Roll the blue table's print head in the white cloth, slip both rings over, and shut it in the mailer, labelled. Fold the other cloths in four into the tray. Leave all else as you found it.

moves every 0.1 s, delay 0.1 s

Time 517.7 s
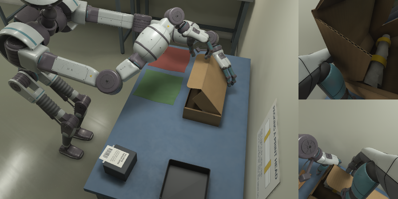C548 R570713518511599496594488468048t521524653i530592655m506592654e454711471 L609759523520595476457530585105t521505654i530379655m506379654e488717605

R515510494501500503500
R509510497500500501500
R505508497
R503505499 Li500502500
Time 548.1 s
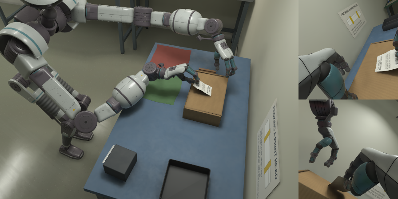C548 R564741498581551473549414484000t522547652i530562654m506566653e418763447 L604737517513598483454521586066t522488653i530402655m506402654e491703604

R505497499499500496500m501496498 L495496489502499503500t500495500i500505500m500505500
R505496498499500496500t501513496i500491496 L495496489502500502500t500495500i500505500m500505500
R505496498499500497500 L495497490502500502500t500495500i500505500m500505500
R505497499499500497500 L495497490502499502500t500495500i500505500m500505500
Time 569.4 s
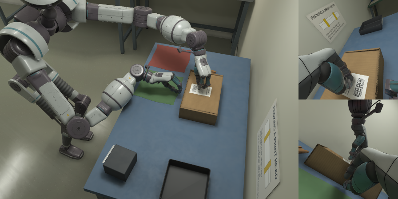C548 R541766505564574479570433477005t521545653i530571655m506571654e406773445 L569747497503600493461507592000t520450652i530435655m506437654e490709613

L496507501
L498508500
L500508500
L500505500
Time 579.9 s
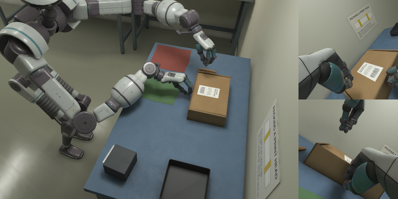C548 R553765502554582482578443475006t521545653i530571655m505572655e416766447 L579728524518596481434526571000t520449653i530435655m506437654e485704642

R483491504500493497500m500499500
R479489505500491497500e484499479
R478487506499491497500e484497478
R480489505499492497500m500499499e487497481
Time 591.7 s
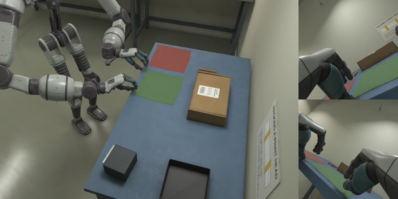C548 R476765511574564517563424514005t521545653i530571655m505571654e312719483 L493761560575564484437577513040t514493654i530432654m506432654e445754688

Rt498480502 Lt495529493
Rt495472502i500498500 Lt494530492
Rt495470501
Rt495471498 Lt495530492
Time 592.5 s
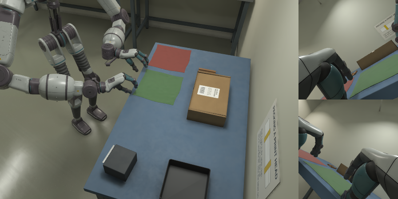C548 R476763512575564517562423514035t516513655i530568655m505569654e312719483 L493763561575564484437577513075t509528644i530432654m506432654e444754688

Rt497469494
Rt497469493 Lt501499501
hold
Rt498469493 Lt500501500
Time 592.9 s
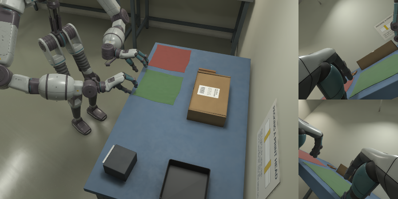C548 R476762512575564518562423514039t515509655i530568655m505569654e312718483 L493763561575564484437577513073t510526646i530432654m506432654e444754688

R499511498t497469492
R500510498t496469492 Lt500502499
R500506498t496474490
R499493499t498487493
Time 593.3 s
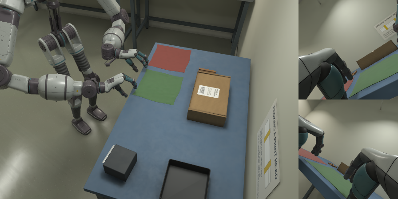C548 R475765511574565517563424514070t512478648i530568655m505569654e312719483 L493763560575564484437577514073t510526646i530432654m506432654e444754688

R494493501t499495498
R492495501t500501501
R491496500t500503502
R490499500
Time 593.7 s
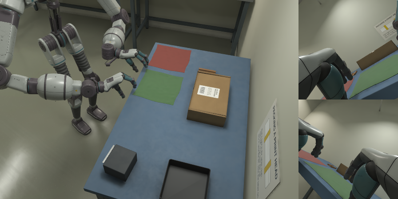C548 R473762511575564517563423515073t510475646i530568655m505569654e309717483 L493763560575564484437577513074t510526645i530432654m506432654e444754688

R490502501t500498499
R492504502
R495506502
R499509501
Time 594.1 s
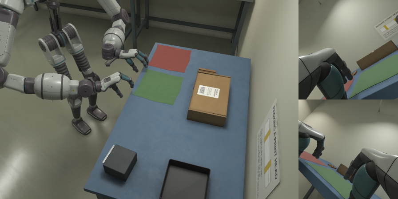C548 R470763512575564517563423514074t510474645i530568655m505569654e306717483 L493763560575564484437577513074t510526645i530432654m506432654e444754688

R502511501
R503509501
R502506501
hold
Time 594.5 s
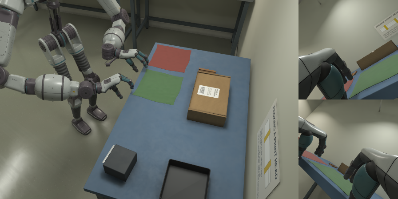C548 R471766512575564517563423514075t510473645i530568655m505569654e307719484 L493763560575564484437577513074t510526645i530432654m506432654e444754688

hold
hold
R502503499 L501503500
R505505498 L502506500
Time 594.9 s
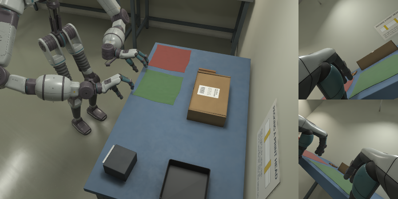C548 R471767512575564517563423514075t510473645i530568655m505569654e308719484 L493763560575564484437577513074t510526645i530432654m506432654e444754688

R509508497 L504510499
R512509496 L505513499
R512510496 L506514499
R511510497 L504512499
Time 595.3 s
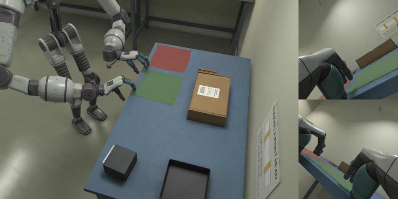C548 R475770511575564517562423515075t510473645i530568655m505569654e313720484 L495767560575564484437577513074t510526645i530432654m506432654e444754688

R507509498 L503510499
R504508499 L501509499e502499499
R501507500 L500507500
R501507500 L500507500
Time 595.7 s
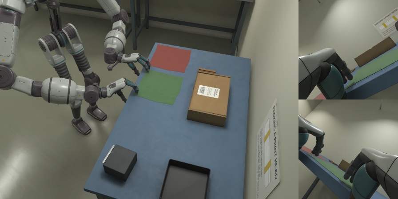C548 R477773510575564517562423514075t510473645i530568655m505569654e315721485 L496771559575564484437577513074t510526645i530432654m506432654e444754687

R501508500 L500507500
R501506500 L500507500
R500505499 L500505500
R500505499 L500504500
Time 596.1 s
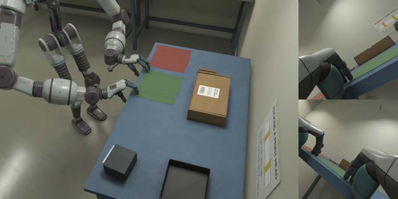C548 R477775510575564517562423514075t510473645i530569655m505569654e316722485 L496773560575564484437577513074t510526645i530432654m506432654e444755687

hold
L501503500
Li500501500
hold
Lm501502500
R500504500 L501502500m501503499
R499504500 L500502500m501504499
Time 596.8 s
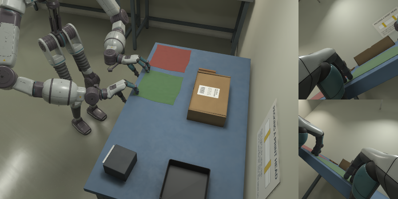C548 R477775510575564517562423514076t510473645i530570655m505570655e316722485 L495773560575564484437577513075t510526645i530431655m506431655e443755687

R498504501 L497502501m500505498
R496503501 L494502502m500506497
R494503502 L492502502m499507497
R493503502 L492502503m499507496
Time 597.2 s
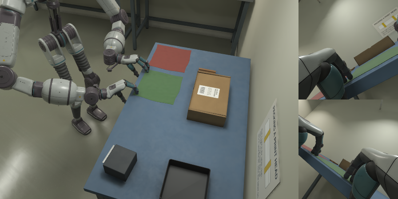C548 R476775510575564517562423514077t510473645i530571655m505572655e315722486 L494773560575564484438577513075t510526645i530430655m506431655e442755688

R493503502 L491502503m500507496
R493503502 L491503503
R493503502 L491503502
R493503502 L491503502m502505498
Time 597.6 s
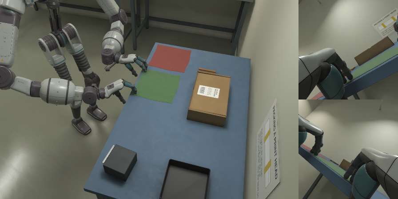C548 R473775511575564517562423514078t510473645i530571655m505572655e312722486 L490773561575564484438577513074t510526645i530431655m505432654e441755689

R493502502 L491503502m502505499
R493502502 L491503502m502504500e498501501
R494502501 L491503502e499500501
R494503501 L491503502m499505499
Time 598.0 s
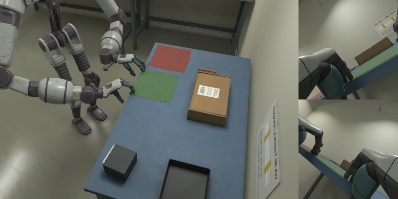C548 R471775512575564517562423514077t510473645i530571655m505572655e309722486 L487773562575564484438577513075t510526645i530430655m508431656e440756690

R494502501 L492502502m498506497
R495503501 L493503502m498506496
R497502501 Lm499505496
L498503501m499505496
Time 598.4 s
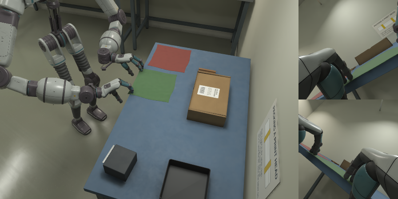C548 R469775513575564517562423515077t510473645i530570655m505572655e308722487 L484773563575564484438577513074t510526645i530431655m505432654e439756690

R500502500 Lm500505497
Lm501504498
Lm502504499
Lm502503500
Lt501492504m502503501
Lt503482507m502502501
